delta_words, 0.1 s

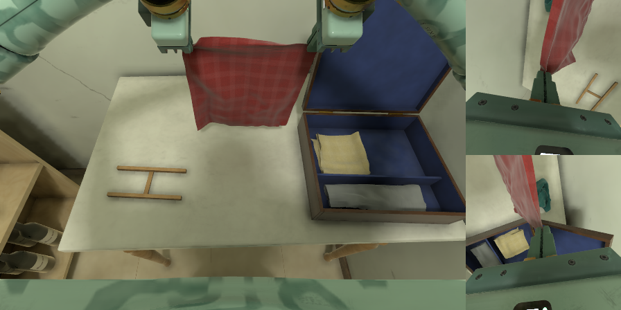R 154 249 406, 0 87 50, 0 -50 87, 2. L -89 250 408, 1 86 51, -1 51 -86, 2. Base. Head 0 58. Camera 566, 0 85 53, 100 0 0

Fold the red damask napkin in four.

R right 0 open 1 L right 0 open 2 B500500500
